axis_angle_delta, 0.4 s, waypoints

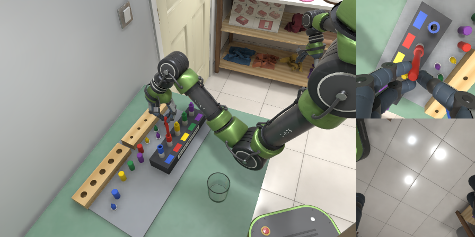R 660 -186 82, 0 0 -100, 100 0 0, 126, tips 0 -75 146, 12 74 147, -12 74 147. L 419 546 222, -5 -7 -100, 31 95 -9, 1, tips 0 9 146, 12 -13 147, -12 -6 146. Base. Camera -204 572 935, 64 -8 -76, -20 -98 -8

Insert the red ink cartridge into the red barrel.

right position: 0.0 0.0 0.0
left position: 0.1 0.0 -0.6; gripper: 0.0; thumb: 0.0 -0.4 -0.2; index: 0.0 0.6 -0.2; middle: 0.0 0.0 0.0
base: 0.0 0.0 0.0
